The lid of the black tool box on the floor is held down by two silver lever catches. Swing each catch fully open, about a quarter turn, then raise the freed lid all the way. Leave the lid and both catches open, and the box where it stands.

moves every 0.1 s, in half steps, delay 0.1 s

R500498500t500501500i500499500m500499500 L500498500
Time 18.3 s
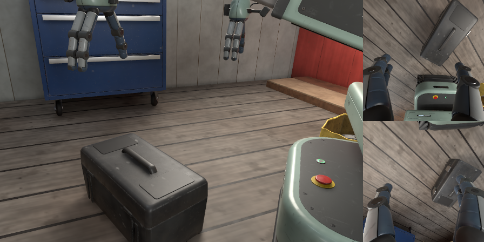C523 R547530466500600500462500408126t500425646i512574647m488574647e568479455 L465524394500600500538500592126t500575645i512426647m488426647e487471385

R495514494498502501500t500512500i500488500m500488500 L491498474500496500500
R490538485495506503500 L477498437500488500500
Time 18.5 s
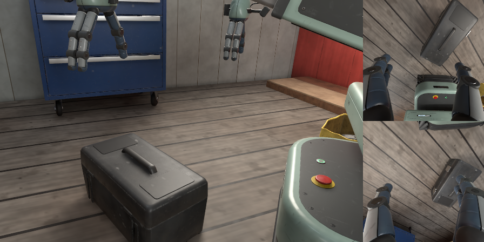C523 R547532466500600499461499408117t500432646i512566647m488566647e568479455 L464524392500600500537500593126t500575645i512426647m488426647e487471384

R483570474491512503500t500510499i500490499m500490499 L466500402500480500500
R475596463488518505500t500502500i500501500m500501500 L464500389500478500500
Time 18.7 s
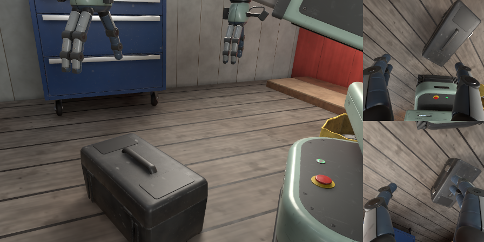C523 R546536464499600497459497409107t500437646i512561647m488561647e567483454 L462524385500600500533500594126t500575645i512426647m488426647e485471378

R473614458486520506500t500504502i500496501m500496501 L473500408500482500500
R471620456485522508500t500499500i500497500m500497500 L485498445
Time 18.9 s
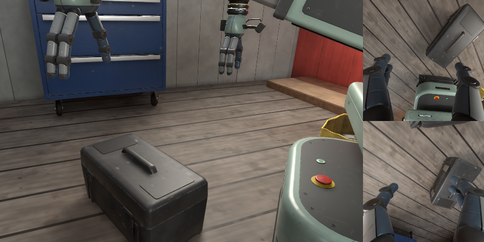C523 R543549459497600492452492413105t500438647i512561647m488561647e566491453 L459524375500600500526500597126t500575645i512426647m488426647e482471370

R469620455483522508500t500501499
R469620455483522508500t500502499
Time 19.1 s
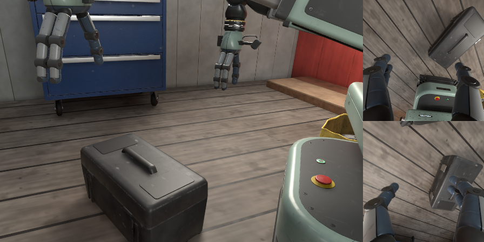C523 R541557456495599489448488416103t500438646i512558647m488558647e566500452 L459524373500600500525500597126t500575645i512426647m488426647e482471367

R469620455483522508500t500509501i500495501m500495501
R471622456485522508500t500519501i500486501m500486501 L499498502
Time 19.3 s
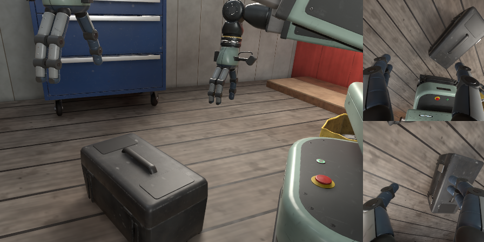C523 R538568452492598484442482420099t500441646i512557647m488557647e565509451 L459524373500600500525500597126t500575645i512426647m488426647e482471367

R471620456485520508500t500503500i500497500m500497500
R471620456485520508500t500494499i500505499m500505499
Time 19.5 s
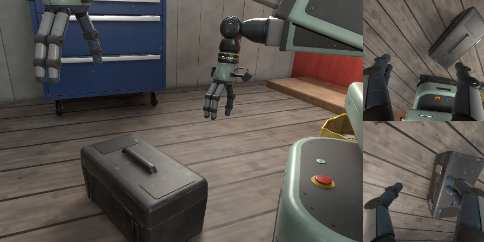C523 R535579448489597480438478425081t500451647i512550648m488550648e565518450 L459524373500600500525500597126t500575645i512426647m488426647e482471368

R471616458485520508500
R472610460485520508500
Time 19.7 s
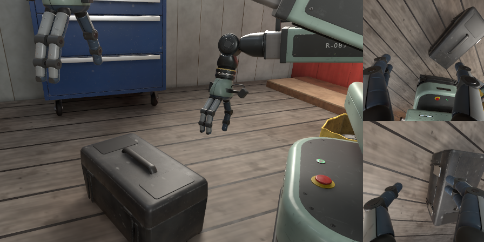C523 R532589444485596477434473430096t500443646i512556647m488556647e564527449 L459524373500600500525500597126t500575645i512426647m488426647e482471368

R477596466488518507500
R481576471490514505500
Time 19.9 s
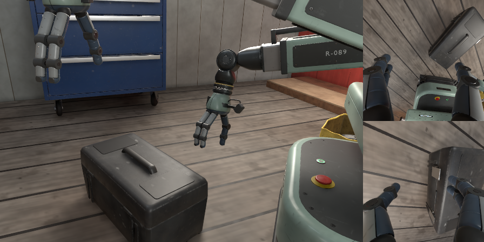C523 R530599441482595473431469435099t500442646i512558647m488558647e563535448 L459524373500600500525500597126t500575645i512426647m488426647e482471368

R489550482493510502500
R495524490
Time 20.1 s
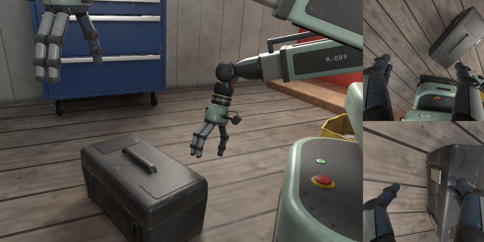C523 R528605438480594472428466439099t500442646i512558647m488558647e563539447 L459524373500600500525500597126t500575645i512426647m488426647e482471368

hold
hold
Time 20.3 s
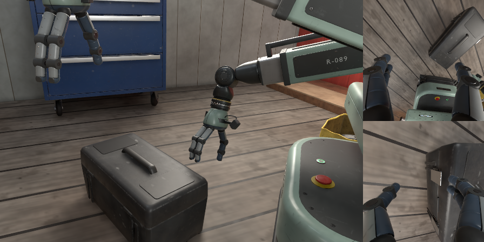C523 R528605438480594471428466439099t500442646i512558647m488558647e563540447 L459524373500600500525500597126t500575645i512426647m488426647e482471368

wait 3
R500496500
hold
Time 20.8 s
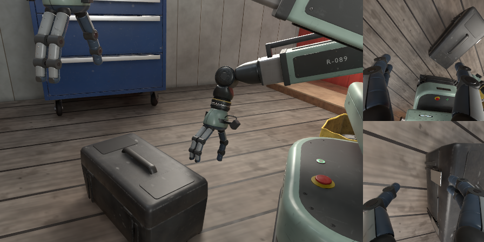C523 R528605438480594471428466439099t500442646i512558647m488558647e563540447 L459524373500600500525500597126t500575645i512426647m488426647e482471368

hold
hold
R493516496
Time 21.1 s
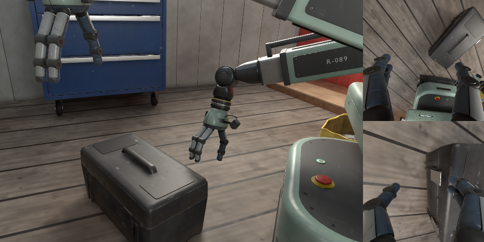C523 R528605438480594471428466439099t500442646i512558647m488558647e563540447 L459524373500600500525500597126t500575645i512426647m488426647e482471368

R488534492
R484542489 L500498500
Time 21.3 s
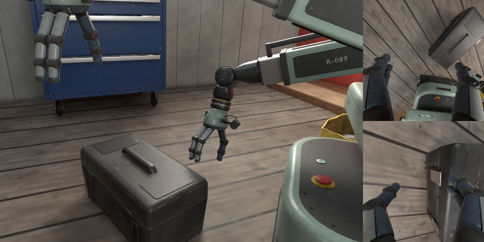C523 R528606438480594471428466439099t500442646i512558647m488558647e562542446 L459524373500600500525500597126t500575645i512426647m488426647e482471368

R486540490
R492534493
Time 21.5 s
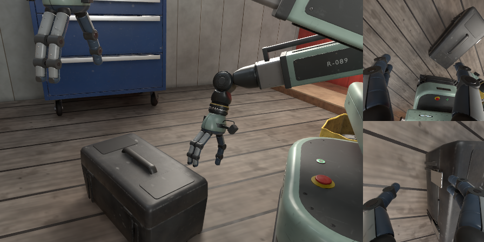C523 R526610437480594471428466439099t500442646i512558647m488558647e560545446 L459524373500600500525500597126t500575645i512426647m488426647e482471368

R497530497
R500522500
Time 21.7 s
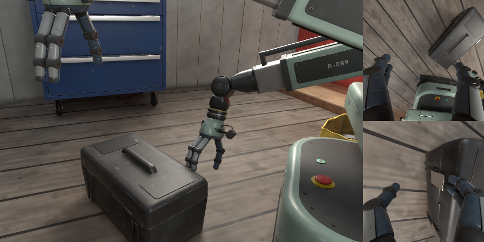C523 R526614436480594471428466439099t500442646i512558647m488558647e560548446 L459524373500600500525500597126t500575645i512426647m488426647e482471368

R501516502
R508510507
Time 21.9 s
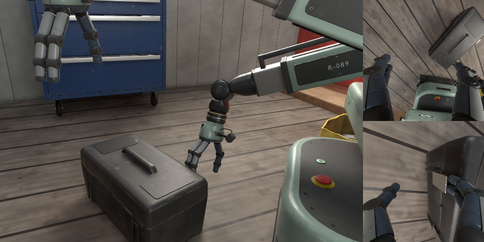C523 R526615436480594471428466439099t500442646i512558647m488557647e560549446 L459524373500600500525500597126t500575645i512426647m488426647e482471368

R517508513 L500498500
R525506520
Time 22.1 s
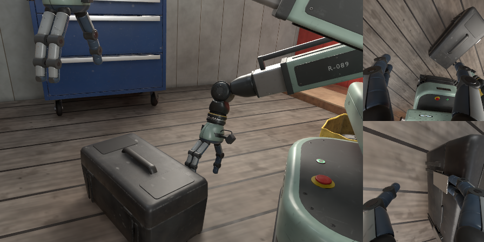C523 R526616437480594471428466439102t500442646i512560646m488560646e561550446 L459524373500600500525500597126t500575645i512426647m488426647e482471368

R530510526i500496500
R537520530i500495501m500496501
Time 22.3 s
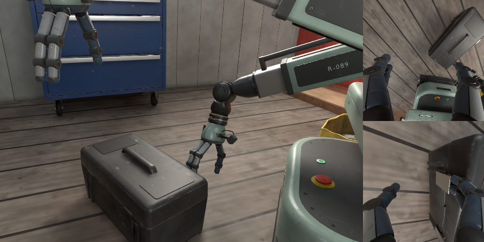C523 R529617439480594471428466439101t500442646i512560646m488560646e563550448 L459524373500600500525500597126t500575645i512426647m488426647e482471368

R538532532m500497500
R537544530i500497501m500498500
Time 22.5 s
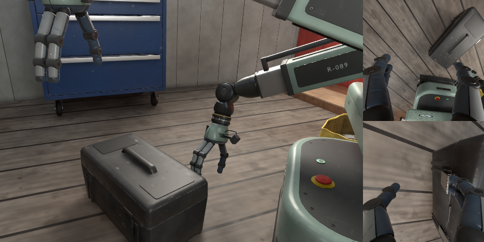C523 R533620442480594471428466439100t500441646i512558647m488559647e566552450 L459524373500600500525500597126t500575645i512426647m488426647e482471368

R530552526i500499500
R520554516i500501500
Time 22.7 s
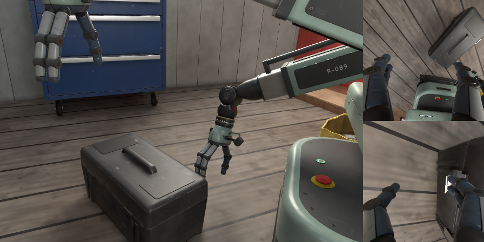C523 R535624445480594471428466439099t500441646i512557647m488559646e568556452 L459524373500600500525500597126t500575645i512426647m488426647e482471368

R512548510
R505538504
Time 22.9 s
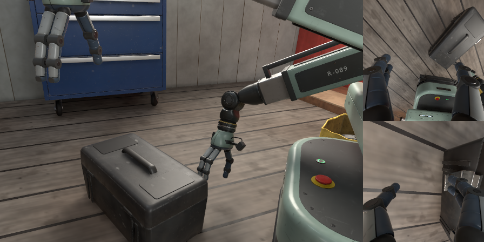C523 R537628445480594471428466439099t500441646i512557647m488558646e568560453 L459524373500600500525500597126t500575645i512426647m488426647e482471368

R502526501
hold
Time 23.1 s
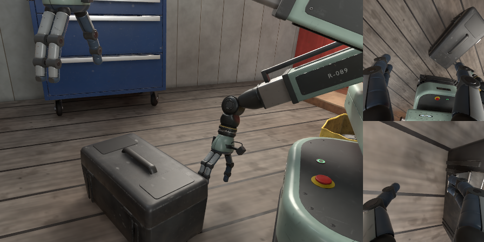C523 R537631446480594471428466439099t500441646i512558647m488558646e568562453 L459524373500600500525500597126t500575645i512426647m488426647e482471368

hold
hold
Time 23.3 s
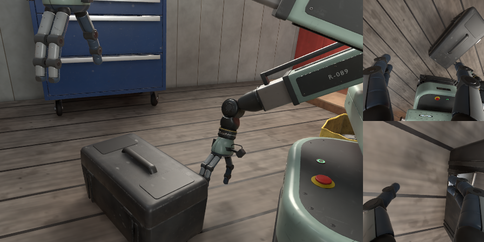C523 R537632446480594471428466439099t500441646i512558647m488558646e568562453 L459524373500600500525500597126t500575645i512426647m488426647e482471368

R495476509502500501500
R489452522
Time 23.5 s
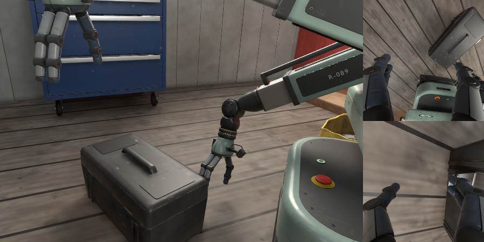C523 R537630446480594472428466439099t500441646i512558647m488558646e568562453 L459524373500600500525500597126t500575645i512426647m488426647e482471368

R469430541503500503500
R448424555503502503500
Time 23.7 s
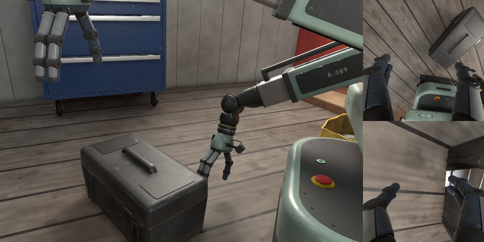C523 R534624450479594472429466439099t500441646i512558647m488558647e567557455 L459524373500600500525500597126t500575645i512426647m488426647e482471368

R426430566503502503500
R412442570503502503500
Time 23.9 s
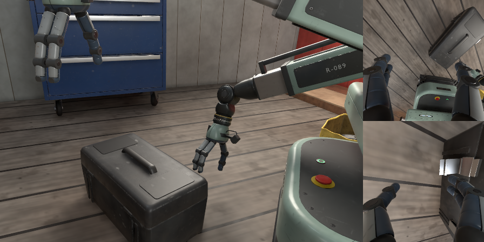C523 R529619454478594473428466439099t500441646i512558647m488558647e562552460 L459524373500600500525500597126t500575645i512426647m488426647e482471368

R406452572503502503500
R402460571503502503500
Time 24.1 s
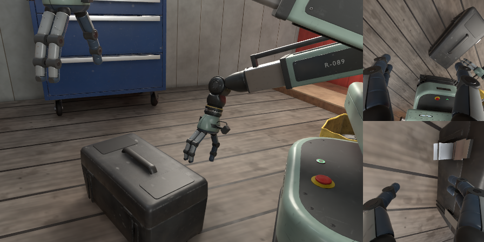C523 R518614462477594474428466439099t500441646i512558647m488558647e555549465 L459524373500600500525500597126t500575645i512426647m488426647e482471368

R400464570503502503500
R400466570503502503500
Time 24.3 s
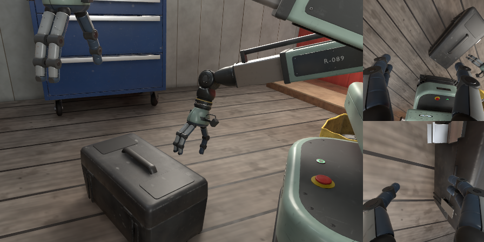C523 R509611468476594475428466439099t500441646i512558647m488558647e547547470 L459524373500600500525500597126t500575645i512426647m488426647e482471368

R405468568503502503500
R412470564503502503500
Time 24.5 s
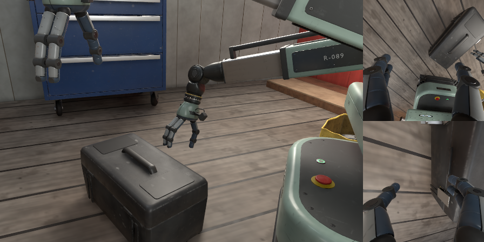C523 R503609473476594476428466439099t500441646i512558647m488558647e539545476 L459524373500600500525500597126t500575645i512426647m488426647e482471368

R428472554503502503500
R446476540
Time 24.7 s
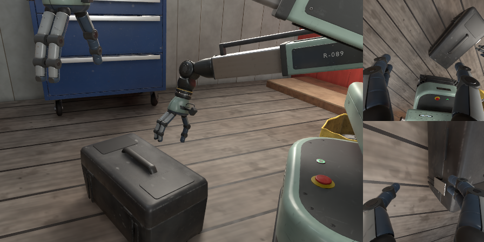C523 R494606479475594477428466439099t500441646i512558647m488558647e532544480 L459524373500600500525500597126t500575645i512426647m488426647e482471368

R468482524
R486492511501500502500
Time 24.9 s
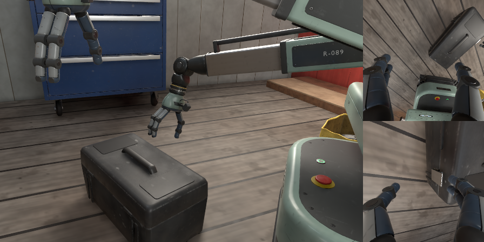C523 R492605481475594477428466439099t500441646i512558647m488558647e529542482 L459524373500600500525500597126t500575645i512426647m488426647e482471368

hold
R500498500
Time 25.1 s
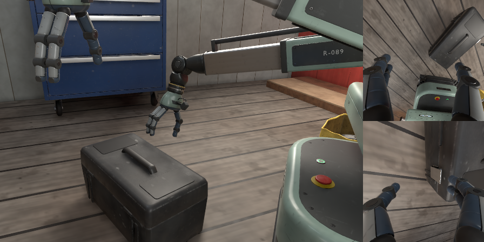C523 R492605481474594478428466439099t500441646i512558647m488558647e529542482 L459524373500600500525500597126t500575645i512426647m488426647e482471368

hold
R498500499
R493516496
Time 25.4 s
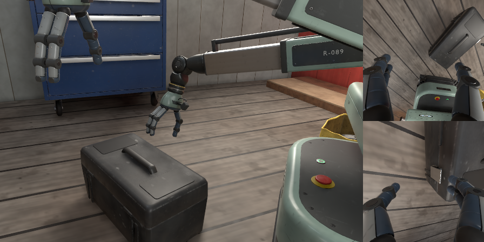C523 R492605481474594478428466439099t500441646i512558647m488558647e529542482 L459524373500600500525500597126t500575645i512426647m488426647e482471368

R488534490
R487542488
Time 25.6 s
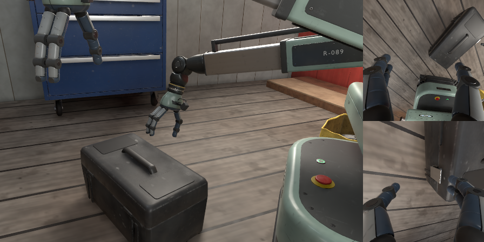C523 R491608481474594478428466439099t500441646i512558647m488558647e528544482 L459524373500600500525500597126t500575645i512426647m488426647e482471368

R489540488
R492534493
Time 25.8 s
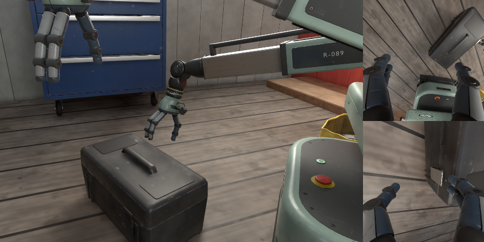C523 R490611480474594478428466439099t500441646i512558647m488558647e527548481 L459524373500600500525500597126t500575645i512426647m488426647e482471368

R497530497
R500522500
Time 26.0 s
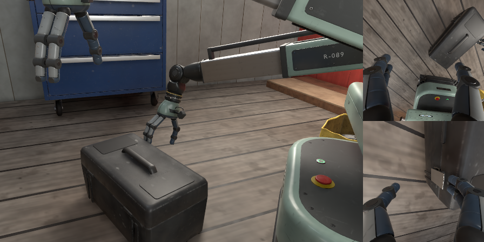C523 R489614479474594478428466439099t500441646i512558647m488558647e526550481 L459524373500600500525500597126t500575645i512426647m488426647e482471368

R503516503m500501500
R508510507
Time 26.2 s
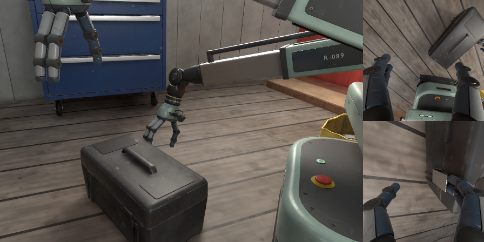C523 R489616479474594477428465439099t500441646i512557647m488558646e526552481 L459524373500600500525500597126t500575645i512426647m488426647e482471368

R517508513
R525506520i500499500
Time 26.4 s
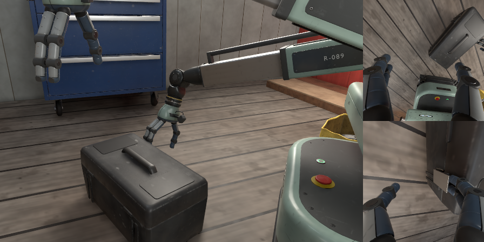C523 R490617480473594477429465439103t500441646i512561646m488561646e527552482 L459524373500600500525500597126t500575645i512426647m488426647e482471368

R532510526m500497501
R537520530i500496500m500496501
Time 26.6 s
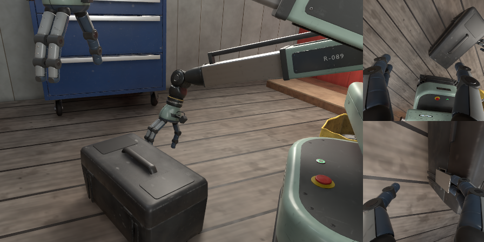C523 R493618482474594478428465439102t500441646i512560646m488560646e529553483 L459524373500600500525500597126t500575645i512426647m488426647e482471368

R538532532
R537544530i500497500
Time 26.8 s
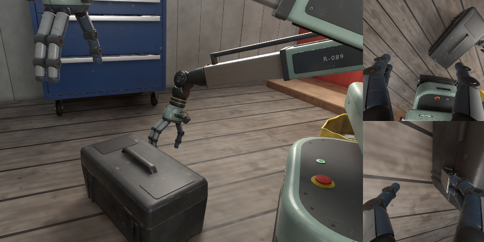C523 R496620485474594478428465439100t500441646i512558646m488559647e532555486 L459524373500600500525500597126t500575645i512426647m488426647e482471368

R530552526m500498500
R522554517
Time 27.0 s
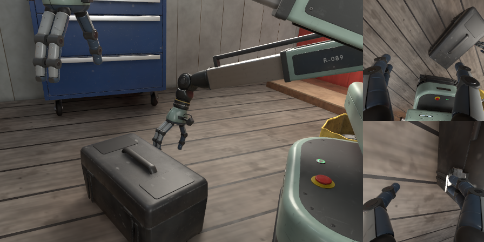C523 R499625487474594477428465439100t500441646i512557646m488559647e535559488 L459524373500600500525500597126t500575645i512426647m488426647e482471368

R512548510i500500501m500499500
R505536504i500501500
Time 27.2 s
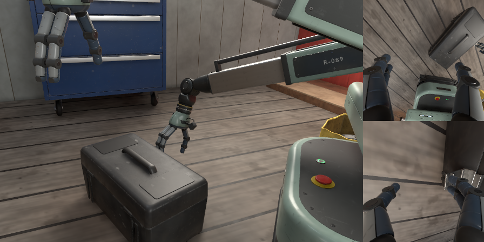C523 R500629488474594477429465439099t500441646i512557646m488558647e536563489 L459524373500600500525500597126t500575645i512426647m488426647e482471368

R500524500
R500512500
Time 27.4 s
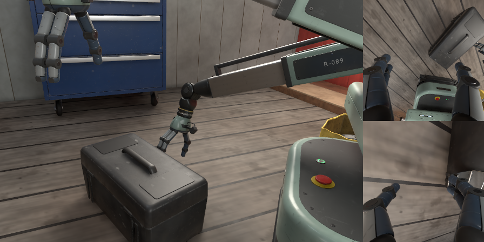C523 R500632489474594478428465439099t500441646i512558647m488558647e536565489 L459524373500600500525500597126t500575645i512426647m488426647e482471368

R500506500
hold
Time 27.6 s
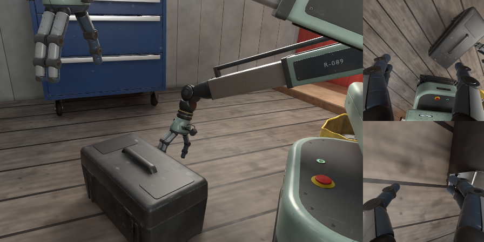C523 R500633489474594478428465439099t500441646i512558646m488558647e536566489 L459524373500600500525500597126t500575645i512426647m488426647e482471368

hold
R505476497496500507500
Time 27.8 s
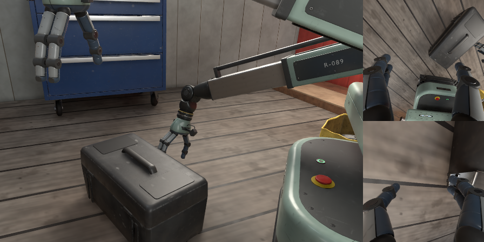C523 R500633489474594478429465439100t500441646i512558646m488558646e536566489 L459524373500600500525500597126t500575645i512426647m488426647e482471368

R511450491489502516500
R515424469482502526500
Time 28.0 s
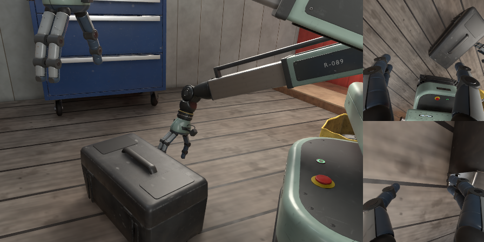C523 R501629488470592475430461440100t500441646i512558646m488558647e538564490 L459524373500600500525500597126t500575645i512426647m488426647e482471368

R512414445478504533500
R507418421475504536500
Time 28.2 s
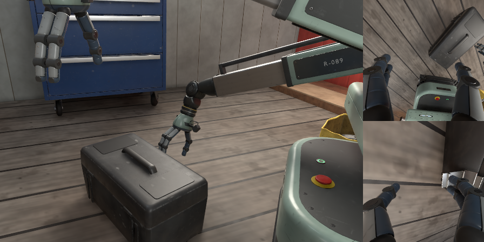C523 R502624485464589471432454443099t500441646i512558646m488558647e544560488 L459524373500600500525500597126t500575645i512426647m488426647e482471368

R501430404474504538500
R497448391473504540500
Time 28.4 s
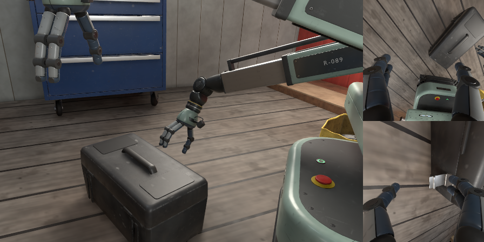C523 R502617478454582465437443448099t500441646i512558646m488558647e551558484 L459524373500600500525500597126t500575645i512426647m488426647e482471368

R494462386473504540500
R494476388474504538500
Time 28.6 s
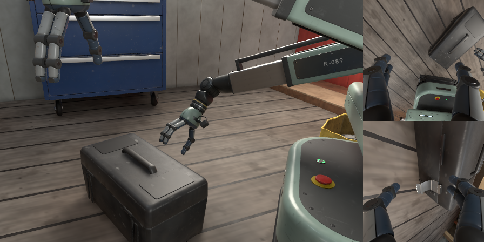C523 R502612468444573460444431453099t500441646i512558646m488558647e556559477 L459524373500600500525500597126t500575645i512426647m488426647e482471368

R493486396475502534500
R495496413479502527500
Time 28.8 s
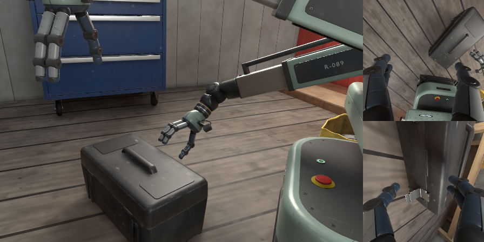C523 R501610456435560454454420461099t500441646i512558646m488558647e559562471 L459524373500600500525500597126t500575645i512426647m488426647e482471368

R497502432485502523500
R499504460
